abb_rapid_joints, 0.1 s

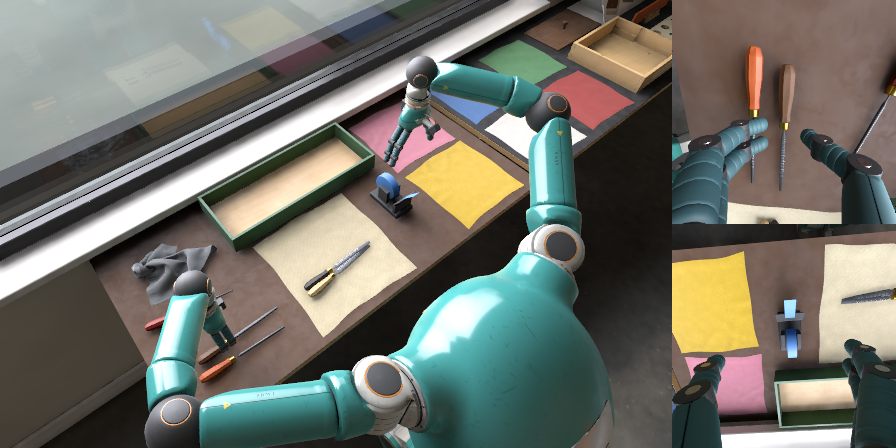R joints 132 77 -85 89 -70 99 131, 543 -274 250, 0 0 -100, 0 100 0, 126, tips 0 -75 146, 12 74 147, -12 74 147. L joints 114 96 -95 106 -79 73 35, 480 387 69, 0 -1 -100, 100 5 0, 35, tips 0 27 145, 12 -26 146, -12 -25 147. Torso joints 370. Base. Camera -69 425 1119, 49 -35 -80, -61 -79 -2
T_ROB_R: MoveAbsJ [132.2,76.9,-85.0,88.7,-70.2,98.5,131.4], vmax, fine, tool0;
T_ROB_R: g_MoveTo 126.1;
T_ROB_R: Set_thumb [0.0,-74.9,145.6];
T_ROB_R: Set_index [11.5,73.6,146.7];
T_ROB_R: Set_middle [-11.5,73.6,146.7];
T_ROB_L: MoveAbsJ [113.8,96.1,-95.2,106.3,-79.3,73.4,35.4], vmax, fine, tool0;
T_ROB_L: g_MoveTo 35.1;
T_ROB_L: Set_thumb [0.0,26.8,145.3];
T_ROB_L: Set_index [11.5,-25.7,146.3];
T_ROB_L: Set_middle [-11.5,-25.1,146.6];
Set_torso [370.2];
Set_base [0.0,0.0,0.0];

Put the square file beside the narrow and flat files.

T_ROB_L: MoveAbsJ [111.7,96.1,-95.9,105.5,-80.2,71.2,34.2], vmax, fine, tool0;
T_ROB_L: g_MoveTo 35.8;
T_ROB_L: Set_thumb [0.0,27.6,145.3];
T_ROB_L: Set_index [11.5,-25.9,146.3];
T_ROB_L: Set_middle [-11.5,-25.0,146.6];
Set_base [0.0,0.1,0.0];
